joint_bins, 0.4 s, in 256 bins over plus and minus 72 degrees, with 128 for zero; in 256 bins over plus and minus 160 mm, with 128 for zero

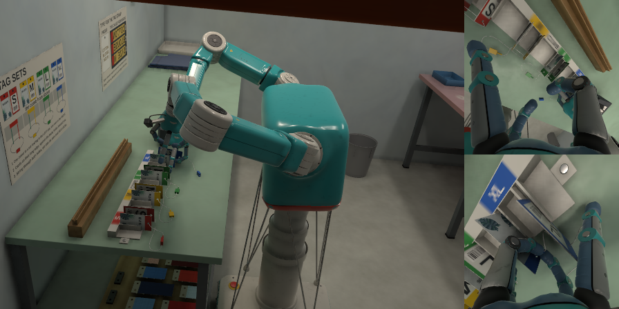R joints 116 37 -111 107 -83 49 88, 448 -62 22, 17 9 -98, -99 -1 -17, 0, tips 0 -5 110, 84 0 118, 0 6 110, -75 0 122. L joints 113 62 -83 116 -74 73 76, 435 126 186, 20 -17 -96, 98 -1 21, 24, tips 0 19 111, 94 0 111, 0 -19 111, -96 0 108. Torso joints 310. Base. Camera 227 1302 788, 0 -89 -46, -100 -5 8

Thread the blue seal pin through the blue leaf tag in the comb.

128 128 128 128 128 128 128 0 128 128 128 128 128 128 128 128 128 128 128 128 128 128 128 128 128 128 128 49 128 128 128 128 128 128 128 128 128 128 128 128 128 128 128 128
